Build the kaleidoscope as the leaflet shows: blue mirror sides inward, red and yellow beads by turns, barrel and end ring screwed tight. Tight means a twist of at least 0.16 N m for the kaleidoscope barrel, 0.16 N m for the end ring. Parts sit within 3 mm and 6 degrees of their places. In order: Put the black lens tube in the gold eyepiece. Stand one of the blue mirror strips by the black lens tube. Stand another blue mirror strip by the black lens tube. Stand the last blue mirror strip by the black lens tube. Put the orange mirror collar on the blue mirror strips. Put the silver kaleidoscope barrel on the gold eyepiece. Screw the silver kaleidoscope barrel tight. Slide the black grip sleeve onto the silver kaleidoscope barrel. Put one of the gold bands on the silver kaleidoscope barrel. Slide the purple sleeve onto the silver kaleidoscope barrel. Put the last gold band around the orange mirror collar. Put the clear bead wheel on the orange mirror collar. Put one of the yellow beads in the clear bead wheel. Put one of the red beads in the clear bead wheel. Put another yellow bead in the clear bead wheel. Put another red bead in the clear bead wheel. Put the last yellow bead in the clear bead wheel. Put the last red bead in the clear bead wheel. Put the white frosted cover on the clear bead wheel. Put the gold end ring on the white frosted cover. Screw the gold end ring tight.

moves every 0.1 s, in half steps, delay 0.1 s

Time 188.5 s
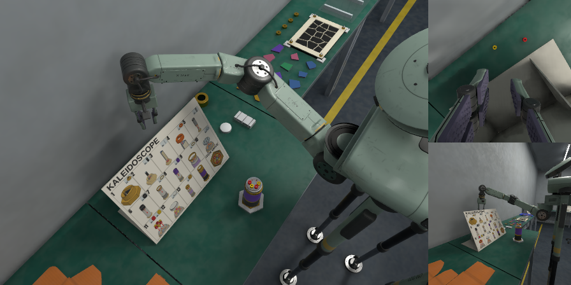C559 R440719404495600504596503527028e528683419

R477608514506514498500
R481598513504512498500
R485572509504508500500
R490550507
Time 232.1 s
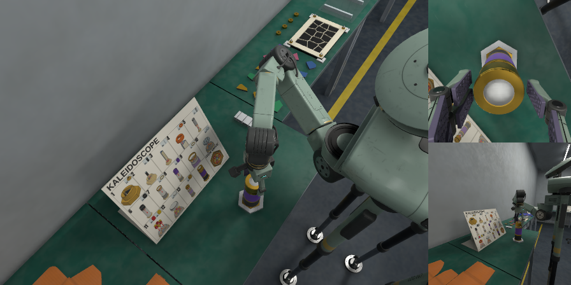C559 R529731353503600501546500411069e549689438

R502500500500388500500e504492500
R502500500498386500500e498506500
R500500500498386500500e502504502
R498500502498386500500e504504504
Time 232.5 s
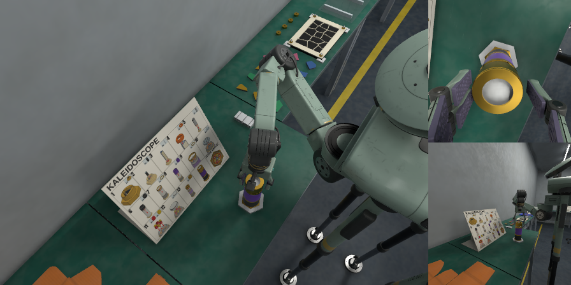C559 R530731353501600503597500474069e549688438

R500500502500386500500e504500504
R500500500500386500500e502504504
R500500500500386500500e508498503
R500500500498388498500e504504504
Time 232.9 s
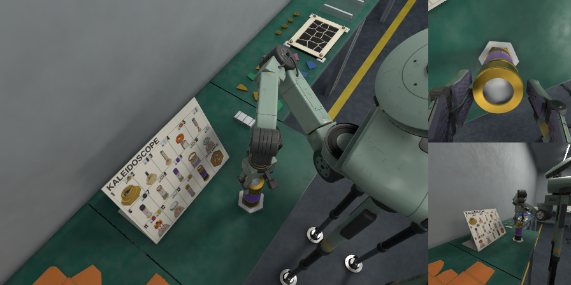C559 R529731353499600502584500555069e550689438

R500500500500388498500e498508504
R500500500500388498500e500504502
R500500500500388500500e506498502
R500500500500390500500e504498502
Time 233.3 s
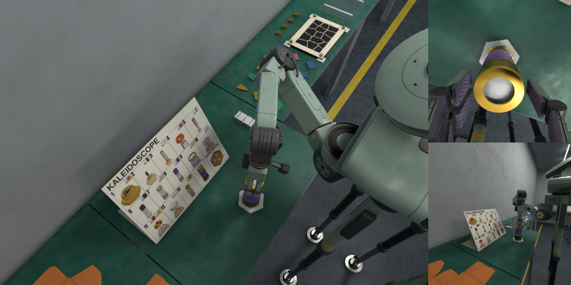C559 R529731353499600500515500599069e550690439

R500500500500390498500e504494500
R498500500500392498500e494506498
R498500500500418500500
R500500500500446500483
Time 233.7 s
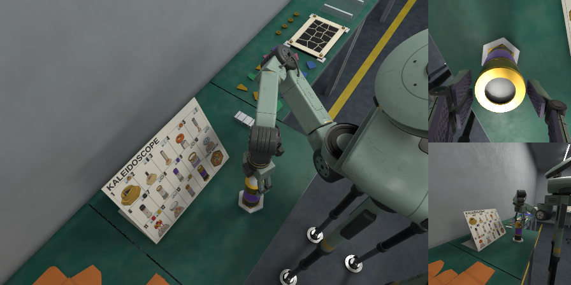C559 R529731353500600500439500580069e550690439

R500502500502474500500
R500500500
hold
hold
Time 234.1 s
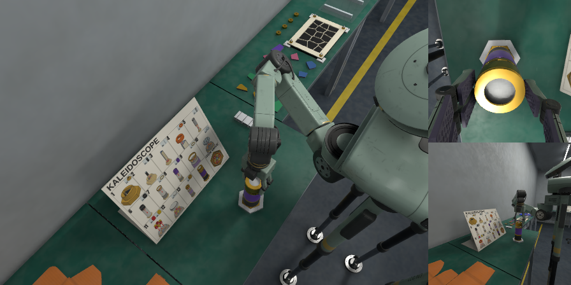C559 R529731353500600500421500562059e547693439

hold
R500500500500500500493
R500500500500500500504
hold
hold
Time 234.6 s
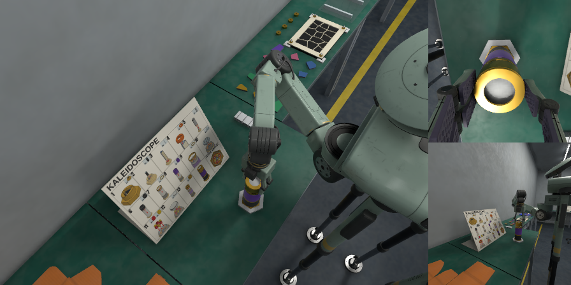C559 R529731353500600500422500562058e547694439

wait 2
R500500500500548500500e526466504
R502500500500594500500
R502500500500612502500e558424500
R500500500500612500500e542444497
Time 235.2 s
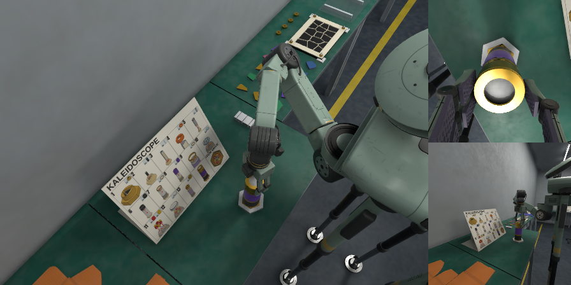C559 R529731353500600500455500589058e552687439

R500500502500616500500e522472498
R502500502500612500500e508492499
R502500500500616500500e502498500
R500500500502614500500e498498498
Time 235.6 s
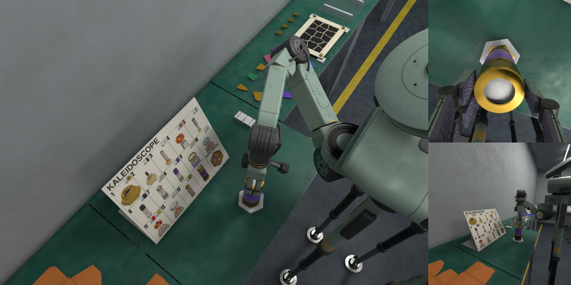C559 R529731353500600499536501593058e558680439

R500500500502614500500e496498498
R502500500500614500500e500496498
R502500500500614500500e502496500
R502500500500612498500e502496498
